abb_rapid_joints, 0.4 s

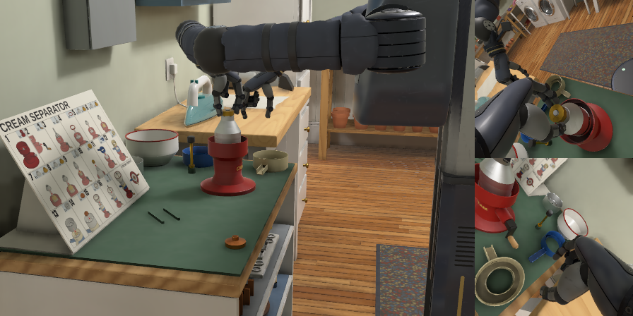R joints 49 100 -69 119 88 -33 -3, 426 -411 159, 0 0 -100, 92 39 0, 36, tips 15 12 124, 15 82 125, 7 44 75, -10 40 65, -22 39 59. L joints 86 -3 -87 66 117 -74 -63, 465 -165 219, 0 1 -100, 61 79 1, 36, tips 15 -22 125, 24 -72 125, 7 -73 125, -10 -42 56, -22 -42 51. Torso joints 709. Base. Camera 156 1319 517, 18 -95 -27, -98 -19 0
T_ROB_R: MoveAbsJ [49.4,99.8,-68.6,119.2,88.2,-33.0,-3.2], vmax, fine, tool0;
T_ROB_R: g_MoveTo 35.8;
T_ROB_R: Set_thumb [14.8,11.8,124.4];
T_ROB_R: Set_index [15.1,81.6,125.2];
T_ROB_R: Set_middle [6.6,43.5,74.6];
T_ROB_R: Set_ring [-9.5,40.0,65.5];
T_ROB_R: Set_little [-21.6,38.8,59.0];
T_ROB_L: MoveAbsJ [86.4,-3.1,-86.6,66.0,116.7,-73.8,-62.6], vmax, fine, tool0;
T_ROB_L: g_MoveTo 35.5;
T_ROB_L: Set_thumb [15.2,-21.7,124.8];
T_ROB_L: Set_index [24.2,-71.5,125.3];
T_ROB_L: Set_middle [6.8,-72.8,125.3];
T_ROB_L: Set_ring [-10.5,-42.4,55.8];
T_ROB_L: Set_little [-22.0,-41.7,50.8];
Set_torso [709.5];
Set_base [0.0,0.0,0.0];

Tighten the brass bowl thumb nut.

T_ROB_R: MoveAbsJ [49.4,99.7,-68.6,119.1,88.0,-33.1,-3.1], vmax, fine, tool0;
T_ROB_R: g_MoveTo 35.5;
T_ROB_R: Set_thumb [14.7,11.6,124.4];
T_ROB_R: Set_middle [6.6,43.5,73.7];
T_ROB_R: Set_ring [-9.5,40.0,65.6];
T_ROB_R: Set_little [-21.3,39.0,58.6];
T_ROB_L: MoveAbsJ [95.7,6.2,-99.0,88.9,99.2,-45.2,-6.3], vmax, fine, tool0;
T_ROB_L: g_MoveTo 37.1;
T_ROB_L: Set_thumb [15.2,-20.2,124.8];
T_ROB_L: Set_index [24.2,-71.9,125.3];
T_ROB_L: Set_middle [6.8,-72.5,125.2];
T_ROB_L: Set_ring [-9.9,-39.8,62.3];
T_ROB_L: Set_little [-21.7,-40.2,55.5];
